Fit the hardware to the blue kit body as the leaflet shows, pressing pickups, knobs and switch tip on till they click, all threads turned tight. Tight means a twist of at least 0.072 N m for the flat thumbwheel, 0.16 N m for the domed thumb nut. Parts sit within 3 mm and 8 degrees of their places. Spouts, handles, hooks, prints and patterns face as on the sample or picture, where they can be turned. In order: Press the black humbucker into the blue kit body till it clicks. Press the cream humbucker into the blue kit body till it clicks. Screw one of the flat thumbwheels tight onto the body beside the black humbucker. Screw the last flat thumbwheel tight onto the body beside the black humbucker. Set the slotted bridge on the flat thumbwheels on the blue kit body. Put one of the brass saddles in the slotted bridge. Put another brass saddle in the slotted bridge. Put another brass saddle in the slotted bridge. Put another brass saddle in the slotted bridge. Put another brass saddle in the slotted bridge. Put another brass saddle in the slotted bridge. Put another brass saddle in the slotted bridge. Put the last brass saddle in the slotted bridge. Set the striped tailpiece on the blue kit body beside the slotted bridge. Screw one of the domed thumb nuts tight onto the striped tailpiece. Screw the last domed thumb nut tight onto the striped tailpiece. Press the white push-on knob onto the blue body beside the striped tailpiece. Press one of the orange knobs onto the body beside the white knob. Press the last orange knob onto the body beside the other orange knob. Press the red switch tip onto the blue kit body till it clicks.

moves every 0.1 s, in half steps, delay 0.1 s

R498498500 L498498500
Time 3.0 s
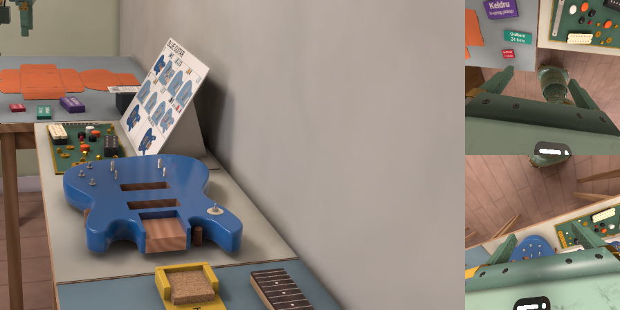C520 R368585615500600500481500598110e340548550 L354589726499600500518500402110e296555763

hold
B503500502
B506500505
B509500509
B511500511
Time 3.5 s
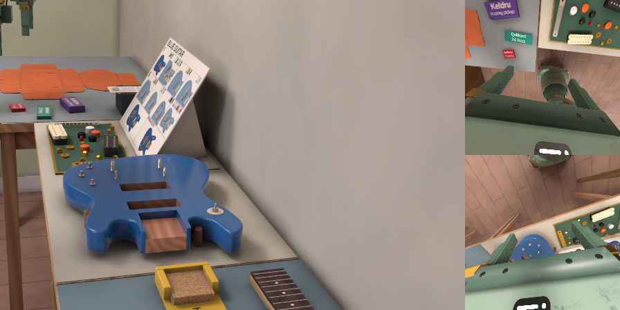C520 R369585616500600500480500598110e341548550 L355589727499600500519500402110e296555763

R500500500 B513500513
B515501515
L500500500 B518501517
B520500519
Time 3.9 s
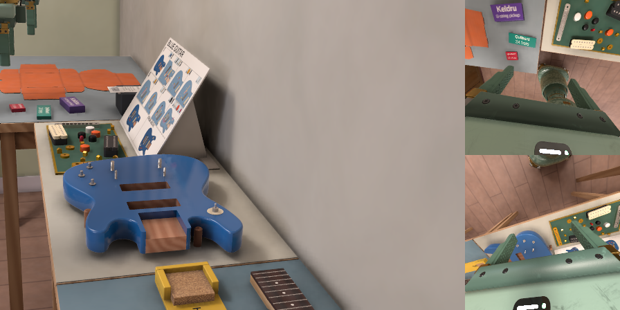C520 R377585624500600500475500597110e352548557 L357589734499600500523500403110e297555767

B521500520
B522501521
B524501522
B525501524
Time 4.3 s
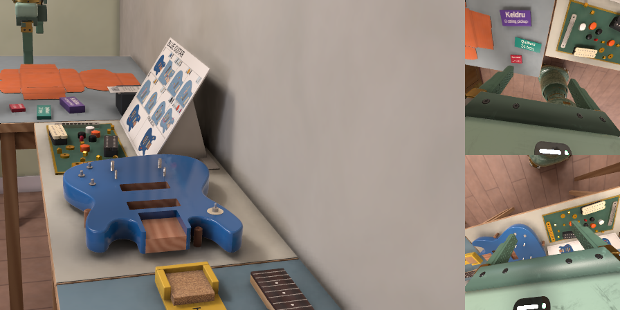C520 R386585634500600500470500595110e366548566 L360589742499600499529500404110e298555772

B525500524
B525500524
B525501523
B524501523
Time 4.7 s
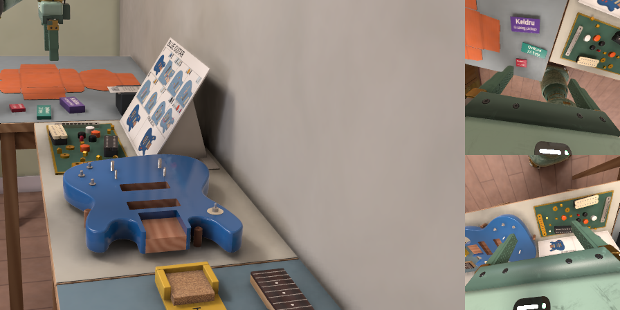C520 R396585646500600500463500593110e381548576 L363589752499600499536500407110e298555777

B523501522
B522500521
B520500519
B519500518
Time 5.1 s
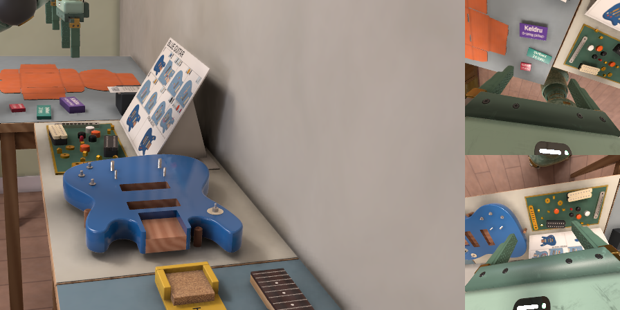C520 R404585656500600500458500591110e391548584 L364589760499600499541500409110e299555781

B517501516
B515501514
B512500511
B509500509
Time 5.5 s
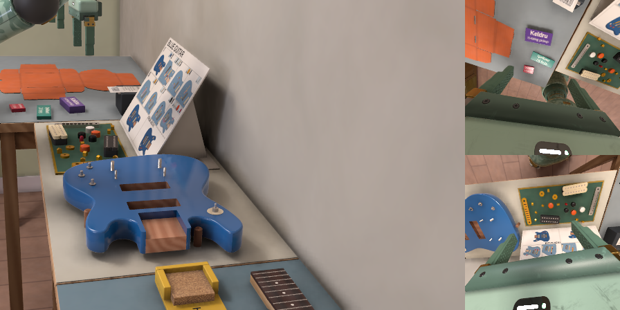C520 R409585664500600500454500589110e400548593 L365589767499600499545500411110e299555785

B506500506
B504500504
hold
hold
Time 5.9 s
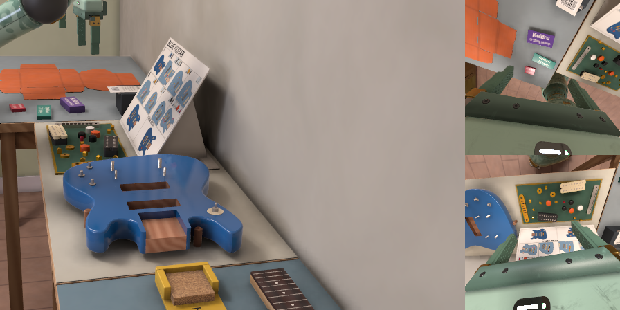C520 R411585667500600500453500588110e404548596 L366589770499600499546500411110e299555787

hold
hold
hold
R502512502500510500460 L496500504
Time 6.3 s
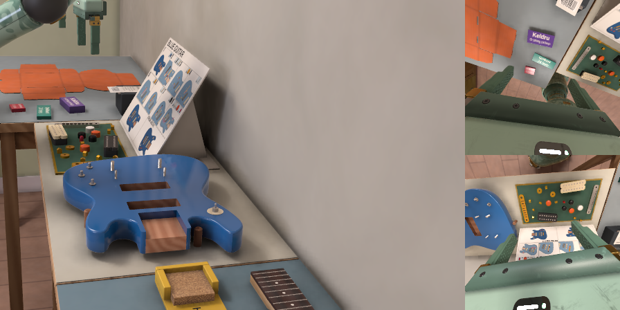C520 R411585667500600500453500588110e404548597 L366589769499600499546500411110e299555787

R506526505500524500460 L493498509e486490498
R509546507500542500460 L488498519e480486498
R513562510500558500477 L483498524e476492501
R517584514500574500500 L479500530e475496503
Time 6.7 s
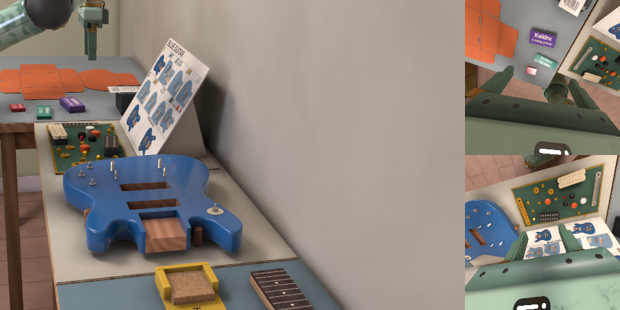C520 R413594669500600500479500598049e407553597 L363589773499600499546500411110e295553787

R520598516500588498500 L478500534
R522606519500596498500 L480500530
R524608519500598500500 L483498522
R524608517500598500500 L488498515
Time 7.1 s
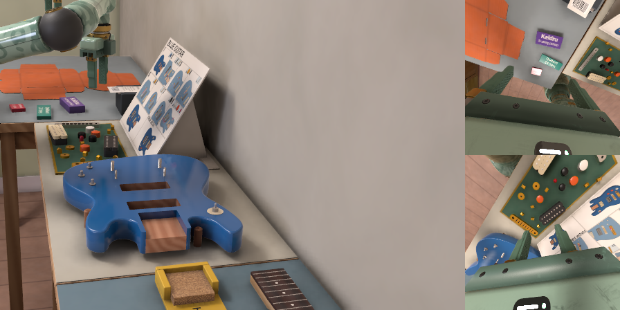C520 R417613672500600500535500594049e411562599 L360589778500600499546499411110e292554788

R522606517500596498500 L493498509
R520602516500592498500
R520596516502588498500
R515580512502574498500
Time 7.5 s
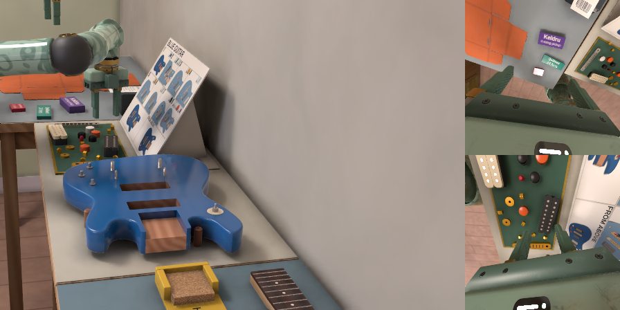C520 R422635676500600499586500552049e415577603 L359589780499600499546500411110e290554788

R509562507500556498500
R504540502500534498500
R500522500500516498500
R500508500
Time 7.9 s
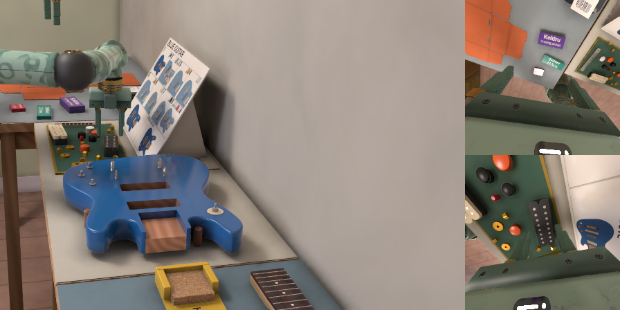C520 R424647678500600500598500519049e416586605 L359589780499600499546500411110e290554788

R500502500500502500500
hold
hold
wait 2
R498496498 Le496490496
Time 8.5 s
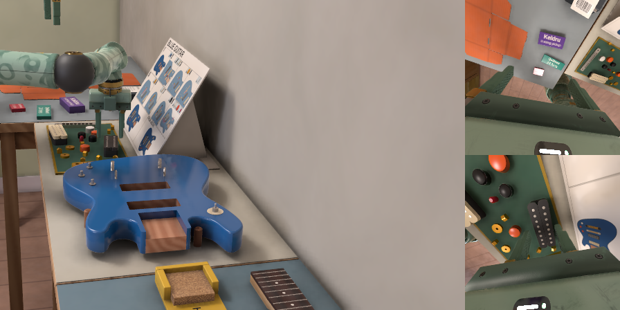C520 R424647678500600500599500517049e416587605 L359589780499600499546500411110e290554788

L498498498
hold
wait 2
L498500500
hold
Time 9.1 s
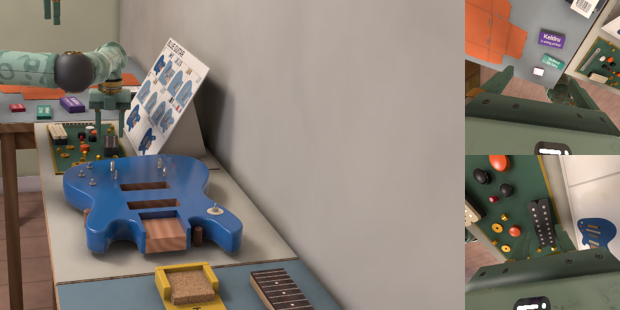C520 R424647677500600500599500517049e416587605 L359589780499600499546500411110e290553788

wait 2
R502506500502500500500
R502516502
R502522502
R500524500
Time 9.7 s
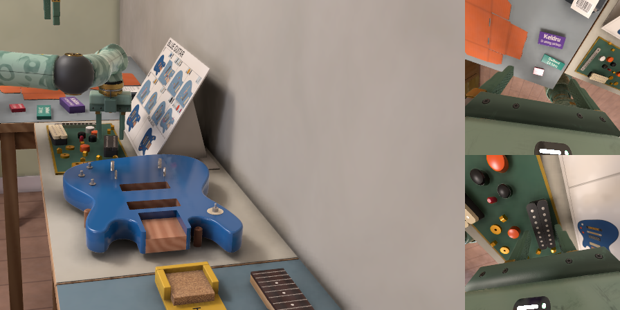C520 R425649678500600501598500517049e416588605 L359589780499600499546500411110e289553788

R500518500
R500510500
R500504500
hold
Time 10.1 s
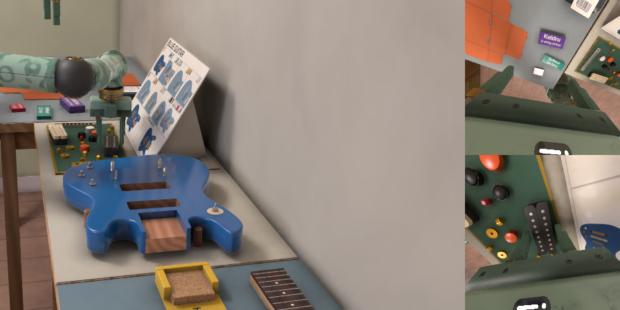C520 R425653678500600501599500517049e416590605 L359589780499600499546500411110e289553788

hold
R498498498500500500482
hold
hold
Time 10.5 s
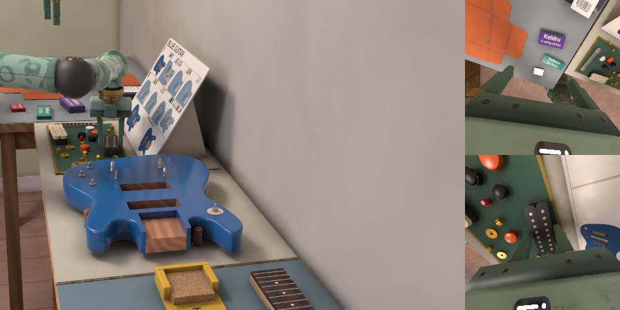C520 R425653678500600501599500517039e416590605 L359589780499600499546500411110e289553788

R500500500
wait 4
R498486500
R500470498500502500500
R503448488500512500500
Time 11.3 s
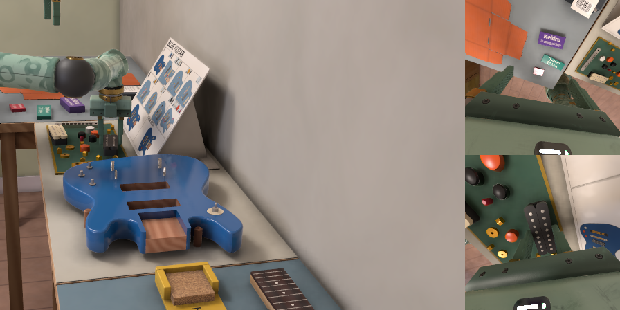C520 R425651678500600500599500517039e416590605 L359589780499600499546500411110e289553788

R509432471500522500500
R523432436502534500500
R537440406502544500500
R543456384500550502500
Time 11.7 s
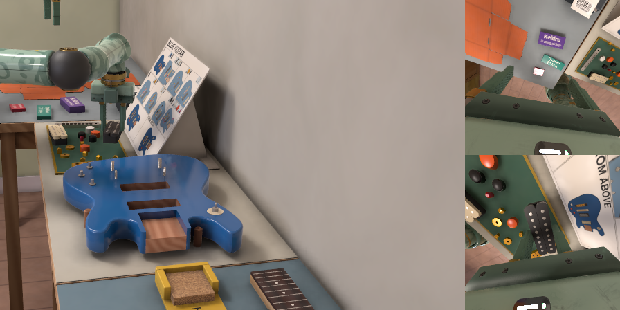C520 R430638666500600502600500494039e414583593 L359589780499600499546499411110e289553788

R544470376498550502500
R544478374498548500500
R546478374500548500500
R546476374500548500500
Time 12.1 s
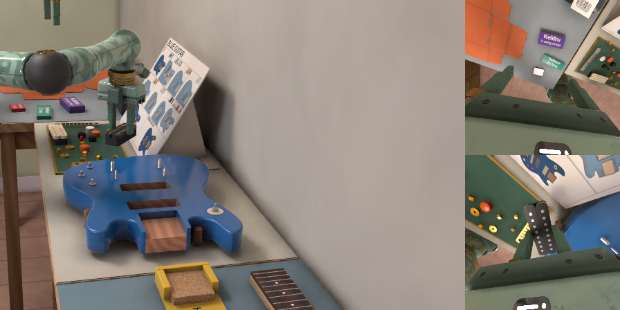C520 R438633644500600502593500464039e409582579 L359589780499600499546499411110e289553788

R546476374498550500500
R546478374498550500500
R548478375498550500500
R548478375498550500500
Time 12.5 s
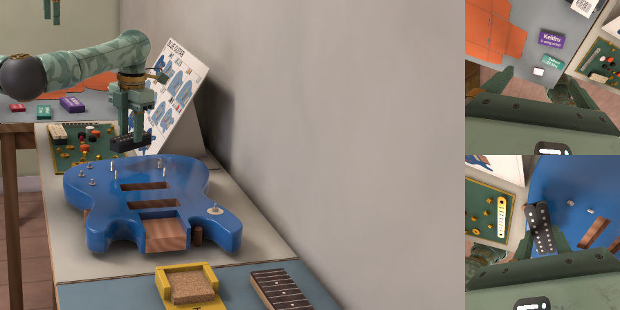C520 R448628618500600502575501434039e401582564 L359589780499600499546500411110e289553788

R546482374500548500500
R544500382500546500500
R540522394498544500500
R526544429498538500500
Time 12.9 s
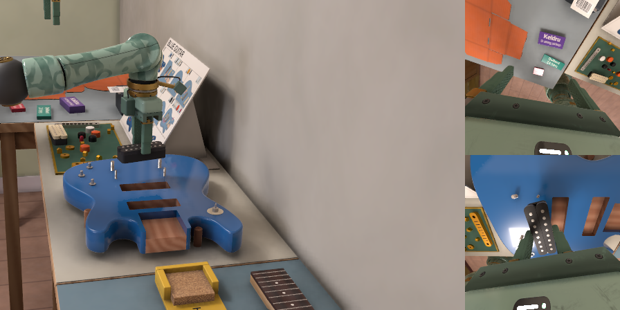C520 R458627594500600503549502413039e395582557 L359589780499600499546500411110e289553788

R514554461498528500500
R504544486498516500500
R500528496500508500500
hold
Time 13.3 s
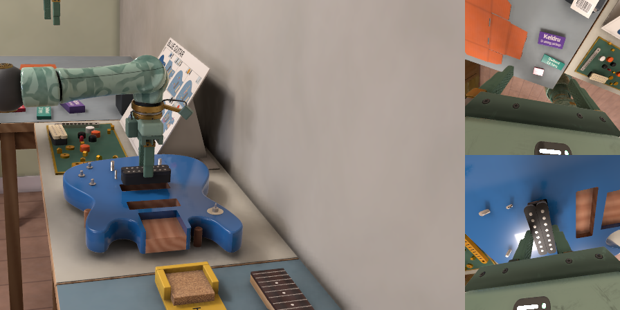C520 R461636586500600502532502405039e394585556 L359589780499600499546500411110e289553788

hold
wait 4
R498500500
R498502500
R498506500
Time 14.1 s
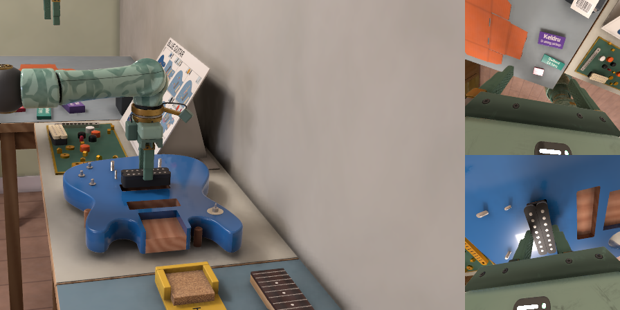C520 R461637586500600502532502405039e394586556 L359589780499600499546500411110e289553788

R498506500
R496506500
R498504500
R498504500
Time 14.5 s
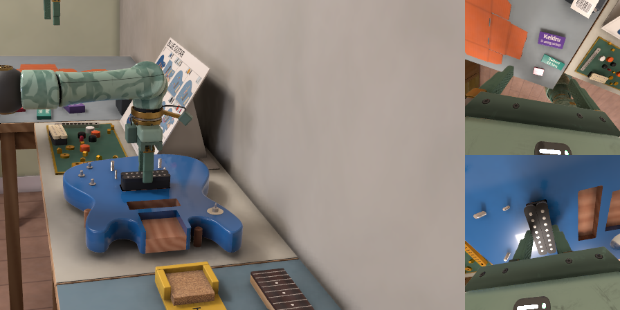C520 R460639586500600502532502405039e394586556 L359589780499600499546500411110e289553788

R500504500
R498506500
R498506500
R498508500
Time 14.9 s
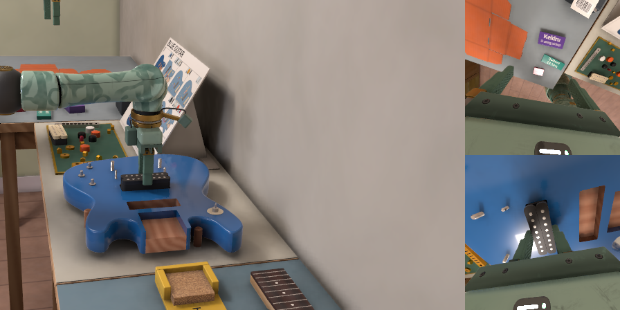C520 R460641586500600502532502405039e394586556 L359589780499600499546500411110e289553788

R498506500
R500506500
R500506500
R498504500
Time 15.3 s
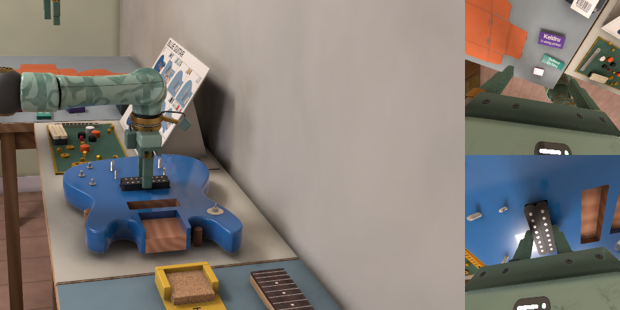C520 R460642586500600502532502405039e394587556 L359589780499600499546500411110e289553788

hold
hold
hold
R500506500
R500512500
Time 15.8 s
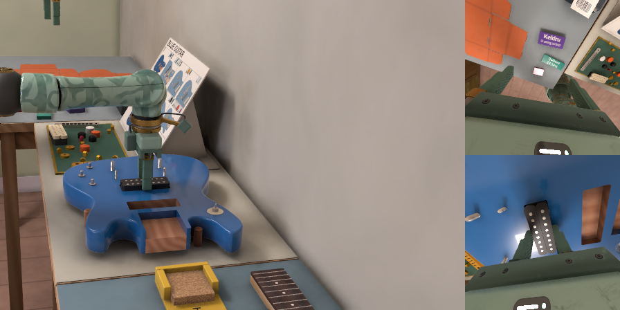C520 R460643586500600502532502405039e394587556 L359589780499600499546500411110e289553788

R498518500
R498522500
R498526500
R498532500
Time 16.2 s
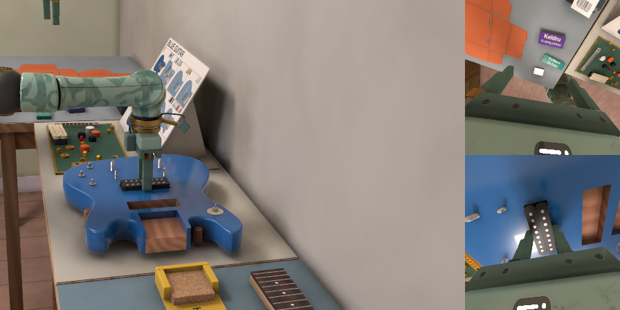C520 R460644586501600501532501405039e394587556 L358589780499600499546499411110e290553788

hold
R498530500
R498516500
R500502500
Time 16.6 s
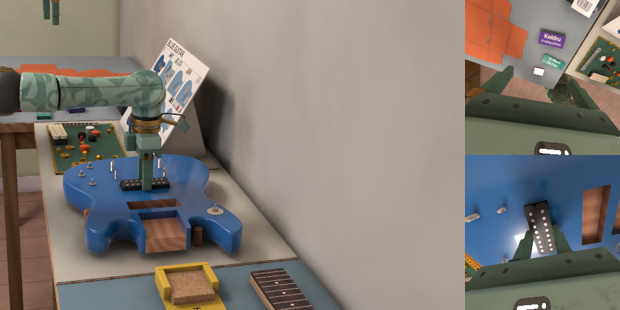C520 R460644586501600501532501405039e394587556 L358589780500600499546499411110e290553788

R500496500
R500494500
R500492500
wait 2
R500496500502500500510
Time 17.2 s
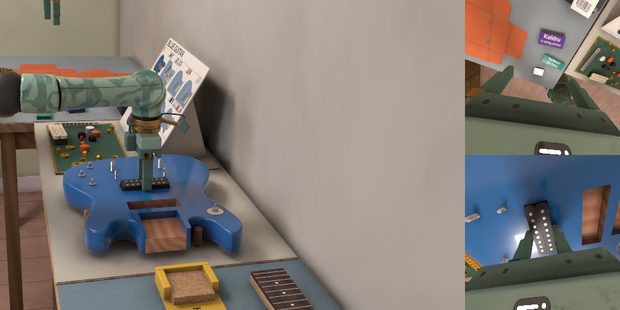C520 R460644586501600501532501405039e393587555 L359589780499600499546500411110e289553788

R500498500502500500508
hold
hold
hold
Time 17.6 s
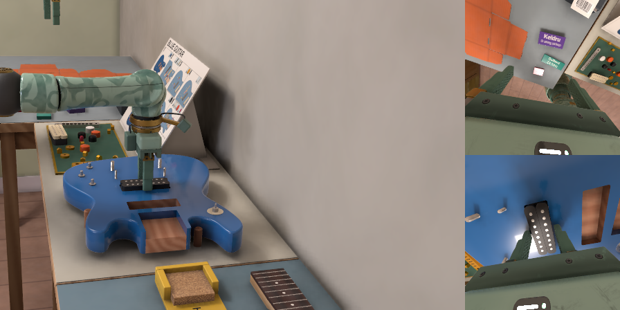C520 R461643586501600502532502405047e393587555 L359589780499600499546500411110e289553788

hold
R498488500
R496474504
R486460517500492500500
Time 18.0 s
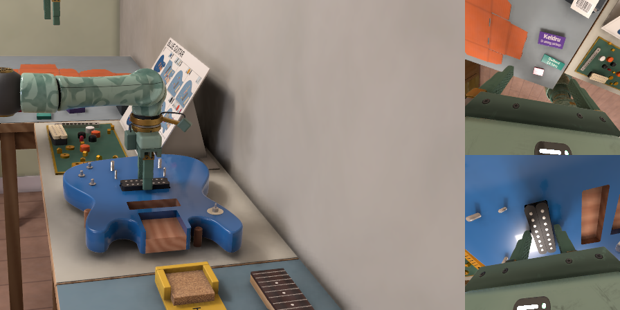C520 R460641586500600502532502405047e393587555 L359589780499600499546500411110e289553788

R474454537498480500503
R452466567498468500500
R435482593500460500500
R426498606500456502500
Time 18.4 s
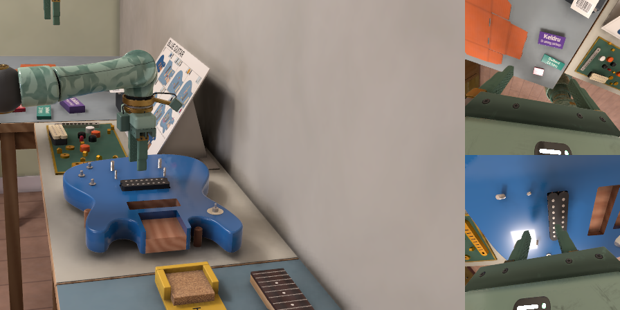C520 R453634596501600501547501412050e393585555 L359589780499600499546500411110e289553788

R423504610500454502500
R423508610502454502500e522494523
R421508610502454500500e527492529
R421506610502454500500
